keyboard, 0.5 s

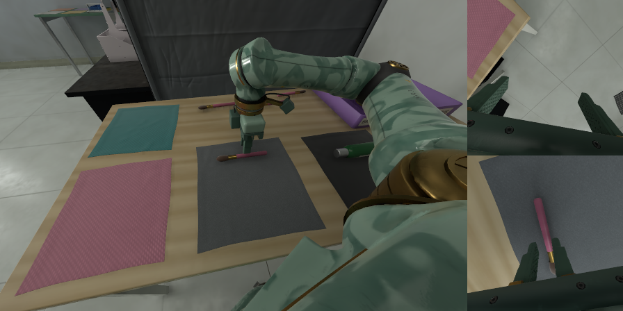R 35 322 321, -1 100 0, 17 0 -99, 22. L -541 158 11, 0 100 0, -76 0 -64, 110. Base. Head -40 49. Camera 370, 0 75 66, 100 0 0

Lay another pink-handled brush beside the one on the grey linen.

R> a33 r3 w94 i3 q1 j1 z3
